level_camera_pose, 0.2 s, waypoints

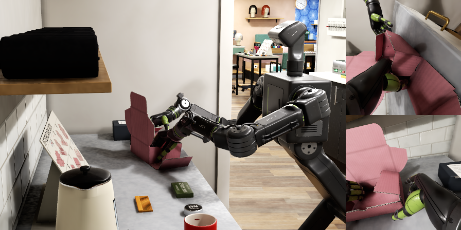R -75 510 2071, -9 64 -76, -99 -13 0, 67, tips 15 -8 124, 14 103 124, 6 44 72, -10 41 64, -22 39 59. L -57 553 1846, -57 80 -17, 31 1 -95, 0, tips 15 -44 124, 20 -56 126, 4 -53 124, -13 -50 121, -27 -49 109. Base. Camera 576, 0 20 98, 100 0 0
R481628768491564424401487500067t500500500i500500500m500500500r500500500l500500500 L486638711443580483531501405000t500500500i500500500m500500500r500500500l500500500 B500500500

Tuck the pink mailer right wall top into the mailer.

R481628768493564424401487499072t500496498i501503499m500500503r500500501l500500501 L486641711444581483530500405000t505466481i499523489m501508496r501503498
